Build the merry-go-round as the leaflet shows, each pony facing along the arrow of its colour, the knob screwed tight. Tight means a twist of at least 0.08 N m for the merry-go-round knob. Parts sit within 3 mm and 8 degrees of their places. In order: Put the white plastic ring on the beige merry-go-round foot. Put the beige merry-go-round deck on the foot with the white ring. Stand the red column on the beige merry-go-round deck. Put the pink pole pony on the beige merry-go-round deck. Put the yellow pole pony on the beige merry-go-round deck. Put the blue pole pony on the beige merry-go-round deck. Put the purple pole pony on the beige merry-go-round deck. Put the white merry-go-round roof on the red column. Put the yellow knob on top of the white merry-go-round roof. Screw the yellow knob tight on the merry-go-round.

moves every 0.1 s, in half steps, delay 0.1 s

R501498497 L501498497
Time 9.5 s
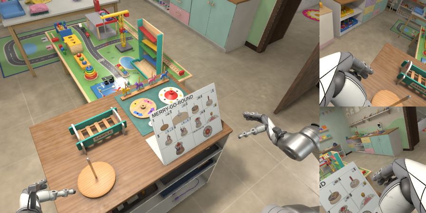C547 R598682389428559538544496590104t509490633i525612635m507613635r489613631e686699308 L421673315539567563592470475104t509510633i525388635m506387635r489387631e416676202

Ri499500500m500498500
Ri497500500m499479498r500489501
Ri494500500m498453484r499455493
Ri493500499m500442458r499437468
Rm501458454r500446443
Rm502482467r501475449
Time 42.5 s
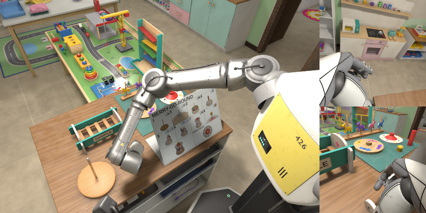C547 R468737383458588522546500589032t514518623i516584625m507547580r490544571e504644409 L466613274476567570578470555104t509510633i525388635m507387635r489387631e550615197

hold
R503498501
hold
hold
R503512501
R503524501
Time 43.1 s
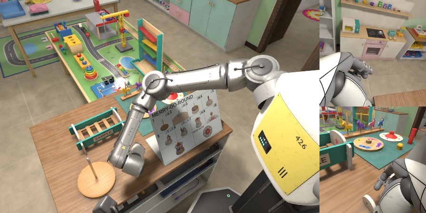C547 R468738383458588522546500589032t514518623i516584625m507547580r489544571e504645409 L466613274476567570578470555104t509510633i525388635m507387635r489387631e550615197

R503530501
R500526500
R496516495
R491506493
R488502492
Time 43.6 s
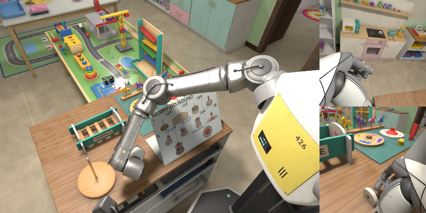C547 R467745382459588522547500588032t514518623i516584625m507547580r490544571e505649405 L466613274476567570578470555104t509510633i525388635m507387635r489387631e550615197

R488498492
R492488495500498500500
R497480499500496500500
R506480504500488500500
R514486509500482500500
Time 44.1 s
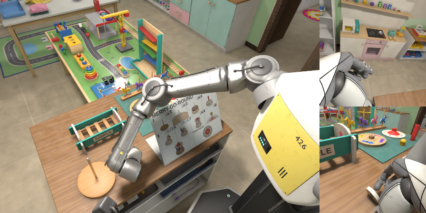C547 R465742380458588521544500590032t514518623i516584625m507547580r490544571e504647405 L466613274476567570578470555104t509510633i525388635m507387635r489387631e550615197

R515492511500484500500
R512494508498486501500
hold
R503498503
hold
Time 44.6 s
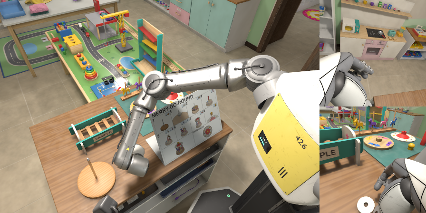C547 R467741382456588515533500594032t514518623i516584625m507547580r489544571e504644409 L466613274476567570578470555104t509510633i525388635m507387635r489387631e550615197

hold
hold
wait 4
R497510508500502500500
R492524514500504500500
R491534516500504500500
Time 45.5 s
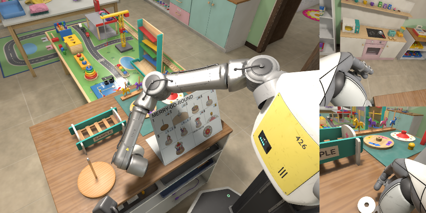C547 R466744383456589516535500594032t514518623i516584625m507547580r490544571e504646409 L466613274476567570578470555104t509510633i525388635m507387635r489387631e550615197

R491536516501504502500
R492532512
R496524506500500500500
R501512504
hold
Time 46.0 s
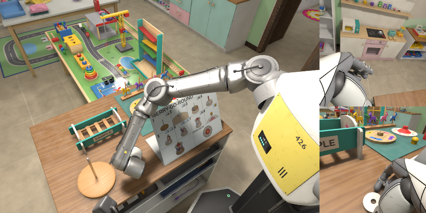C547 R464751385456588517537500593031t514518623i516584625m507547580r489544571e506651406 L466613274476567570578470555104t509510633i525388635m507387635r489387631e550615197

hold
Rt500503500i500498499
Rt501507500i500495499
Rt501505499
Ri501496500
Rt500501500i501495500
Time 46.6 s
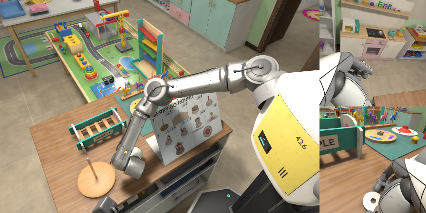C547 R464751386456588517536500593024t515523622i517579624m507547580r490544571e506651406 L466613274476567570578470555104t509510633i525388635m507387635r489387631e550615197

Ri501495500
Rt500503501i500495500
Rt500504500i500495500
Rt500500501i500499500
R501500502t500502500i501497499m500500499r500500499
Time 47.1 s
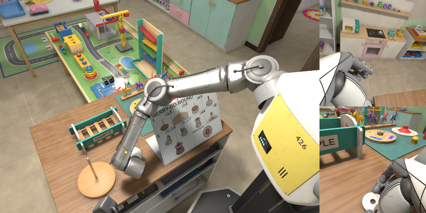C547 R464751385456588517536500593020t515524622i517574624m507547580r489544571e506651406 L466613274476567570578470555104t509510633i525388635m507387635r489387631e550615197

Rm500500497r500500497
Rt500504500i500496499m500500496
Rr500500497
Rm500500497r500500497
hold
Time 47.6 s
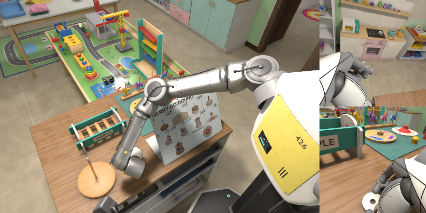C547 R464751385456588517536500593020t515524622i517573624m507547576r490544567e506651406 L466613273476567570578470555104t509510633i525388635m507387635r489387631e550615197

hold
R501500502498500501500
R501502502
R501502502496500501500
hold
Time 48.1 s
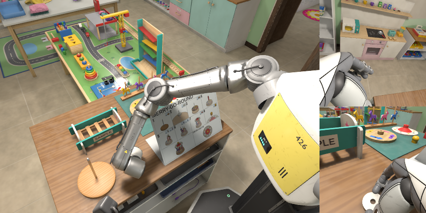C547 R464751385456588516536502593020t515524622i517573624m507547575r490544566e506651407 L466613274476567570578470555104t509510633i525388635m507387635r489387631e550615197

R503502501496500501500
R503502501496500501500
hold
hold
hold
R501484502
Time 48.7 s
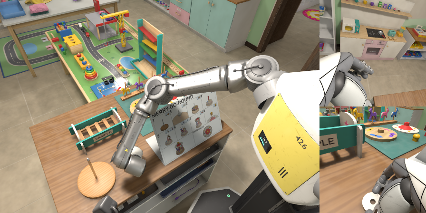C547 R464751385455588514536504593020t515524623i518573623m507547575r490544566e506650408 L466613274476567570578470555104t509510633i525388635m507387635r489387631e550615197

R499462498
R491438488498492501500
R483426479500482500500
R473418468500476500500
R469416463500474500500
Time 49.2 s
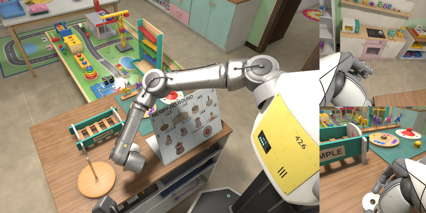C547 R461738382454588509528504596020t515524623i517573624m507547575r490544566e502639411 L466613274476567570578470555104t509510633i525388635m507387635r489387631e550615197

R468416461500472500500
R469416463500472500500
R468416461498472501500
R466416462498472501500
R466416462501472502500
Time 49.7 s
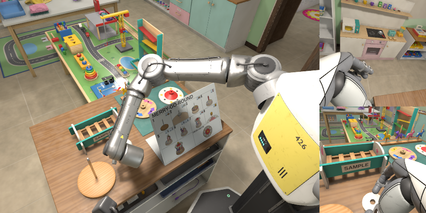C547 R452715370453588496502505600020t515524623i517573624m507547575r490544566e499622412 L466613274476567570578470555104t509510633i525388635m507387635r489387631e550615197

R469416463501472502500
R472422466500474500500
R475432469498476501500t500503499m500500499r500501499
R481456477498482501500
R486480486500488500500
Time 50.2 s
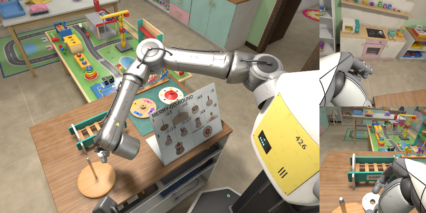C547 R444695360455588485477505597020t515524623i517573624m507547574r490544566e498609412 L466613274476567570578470555104t509510633i525388635m507387635r489387631e550615197

hold
R500498500
R503498501
hold
R500498500
R489500498
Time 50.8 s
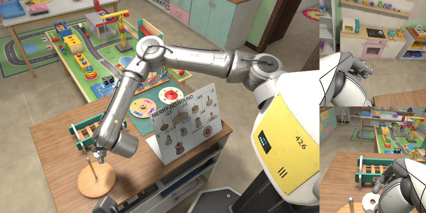C547 R442694359456588484474505596020t515524622i517573624m507547574r490545565e498608412 L466613274476567570578470555104t509510633i525388635m507387635r489387631e550615197

R474504495501500502500
R463506493503500501500
R458506491503500501500
R465504492503500501500
R474502495
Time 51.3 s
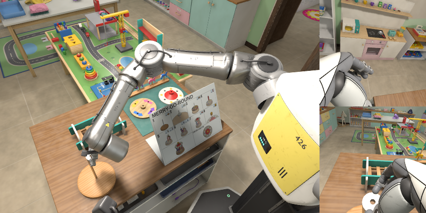C547 R433696356456588486474503597020t515524622i517573624m507547574r490545565e497611406 L466613274476567570578470555104t509510633i525388635m507387635r489387631e550615197

R487500499501500502500
hold
hold
hold
Rt499503499
R503502501
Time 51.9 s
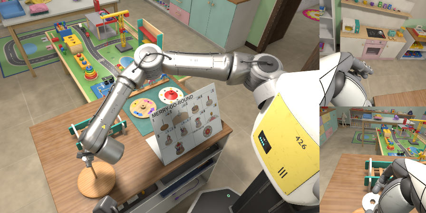C547 R431696356455588486474502597020t515524622i517573624m507547574r490545565e496612404 L466613274476567570578470555104t509510633i525388635m507387635r489387631e550615197

R503506503
R503510503502500499500t499503499
R503510501t499503499
R503510501t499503499
R503510501t499503499
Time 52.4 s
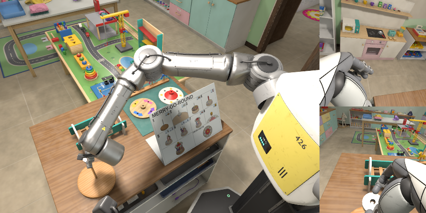C547 R431699356455589487474501597020t515524622i517573624m507547574r490545565e496613403 L466613274476567570578470555104t509510633i525388635m507387635r489387631e550615197

R503508501t499503499
R503508501t499503499
R503508501t499503499
R503506501t499503500
R503504501t499503500
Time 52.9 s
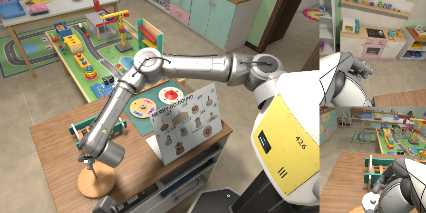C547 R431702356455589487474501597020t515524622i517573624m507547574r490545565e496615403 L466613274476567570578470555104t509510633i525388635m507387635r489387631e550615197

Rt499503500
Rt499503499
Rt499503499
R503506501t499503499
R503520501t499503500
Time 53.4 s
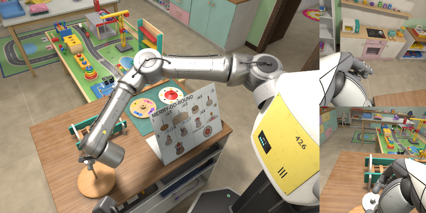C547 R431702356455589487474501597020t515524622i517573624m507547574r490545565e496616402 L466613274476567570578470555104t509510633i525388635m507387635r489387631e550615197

R503532501t499503500
R503534501t499503500i501497499
R503534501t499503499
R503536503t499503499
R503536503t499503499
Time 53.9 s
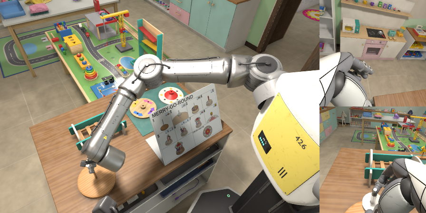C547 R431711356456589487474501597020t515524622i518573624m507547574r490545565e497622400 L466613274476567570578470555104t509510633i525388635m507387635r489387631e550615197

R501534502t499503499
R503534501t499503499
R503536501t499503499
R503534501t499503500
R503534501t499503500
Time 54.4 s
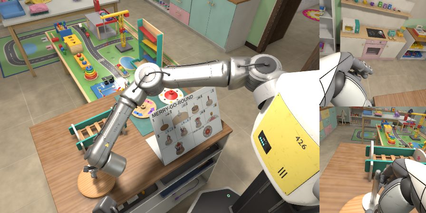C547 R431722356456589487474501597020t515524622i518573624m507547574r490545565e497629397 L466613274476567570578470555104t509510633i525388635m507387635r489387631e550615197

R503534501t499503500
R503534503t499503499
R503536501t499503499
R503536501t499503499
R503534501t499503499
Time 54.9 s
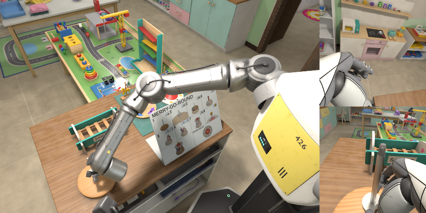C547 R431732356456589487474501597020t515525622i518573624m507547574r490545565e499636394 L466613274476567570578470555104t509510633i525388635m507387635r489387631e550615197

R503534501t499503499
R503534503t499503500
R503534501t499503500
R503532501t499503500
R503526501t499503499
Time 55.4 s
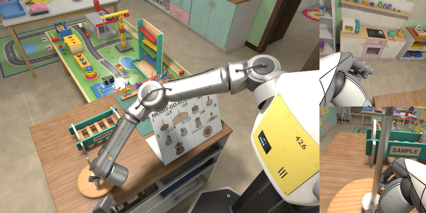C547 R431742356456589487474501597019t515525622i518573624m507547574r490545565e501644389 L466613274476567570578470555104t509510633i525388635m507387635r489387631e550615197

R503516501t500502500i500498500
R503506503t500499500i500499500
Ri500501500
Rt500499500
Rt500499500i500502500
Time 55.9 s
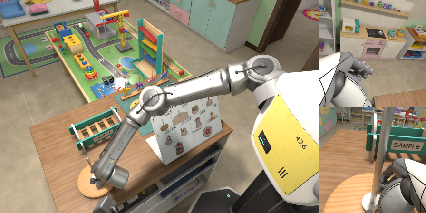C547 R431745356455589487474501597022t515523622i518575624m507547574r490545565e502645388 L466613273476567570578470555104t509510633i525388635m507387635r489387631e550615197

Rt500498500
Rt499494500i499506500
Rt498492502i498511501m500500503r500499503
Rt498492503i498512501m500500505r500499504
Rt499493503i498509501m500500505r500499505
Rt499494502i499506500m500500503
R502502499t499493502i499502500m500500502
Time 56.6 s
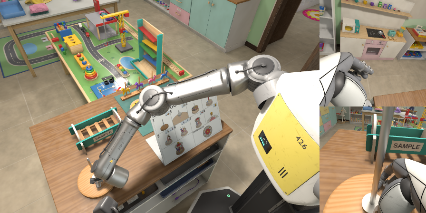C547 R431745356455588487474501597033t514518624i516587625m507547579r490543570e502645389 L466613274476567570578470555104t509510633i525388635m507387635r489387631e550615197

hold
Rt499493502i501496500r500500501
Ri501495500
hold
hold
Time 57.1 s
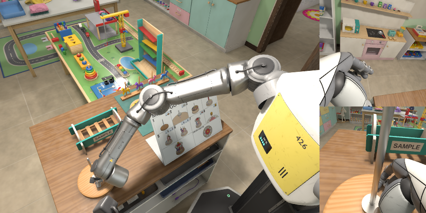C547 R431744356455588487474502597033t514517625i516584625m507547580r490543571e501645389 L466613274476567570578470555104t509510633i525388635m507387635r489387631e550615197

R513484501t499493501
R526462505
R538438511t500501500
R553422514t501506498i500498499
R548408514t501506499i500498500e491438555
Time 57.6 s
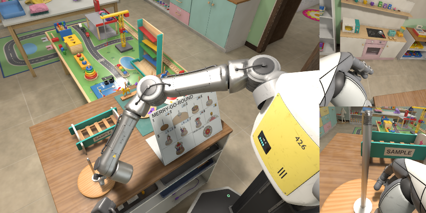C547 R438733358455588487474501597036t513514625i516584624m507547580r490543572e499634398 L466613273476567570578470555104t509510633i525388635m507387635r489387631e550615197

R533400513500500500500t500506499i500497499m500500498r500500498
R514398520500498500500t501503498i500500499m500500501r499500500
R498406535501496497500t500501501i500499500m500499500
R487438567501494497500t500502500i500498499m500500498r500500498
R483472594501490497500t500501499i500501500m499500500r501500500
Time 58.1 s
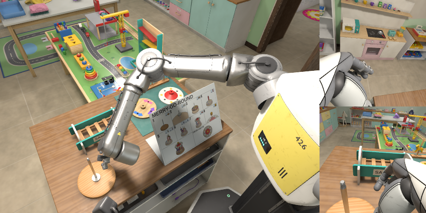C547 R441709367456589486471501596029t514518625i517581624m507547579r489543571e499617414 L466613273476567570578470555104t509510633i525388635m507387635r489387631e550615197

R484492609500488500500i500501500m500500501
R487500612500488500500t500500498m500500502r500500502
R492504612501486497500
R497504610501486497500
R506504611500486500500
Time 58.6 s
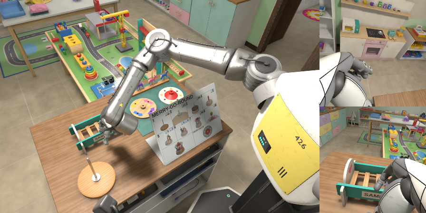C547 R437710399460589481458501591029t515520622i516582624m507547580r489543572e508611437 L466613274476567570578470555104t509510633i525388635m507387635r489387631e550616197

R512504609500486500500
R518504609502486499500
R525504608502486499500e548484559
R534504605500486500500e551478555
R541506602500486500500
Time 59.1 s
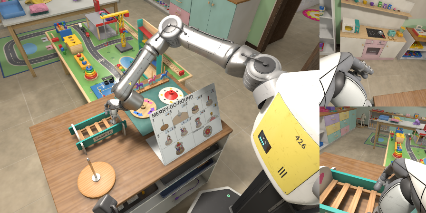C547 R442712425463590476447501585029t515520622i516582624m507547580r489543572e522606455 L466613274476567570578470555104t509510633i525388635m507387635r489387631e550615197

R546506598501486497500
R552504596501486497500
R559504593502486499500
R566504588502486499500
R573504583500486500500
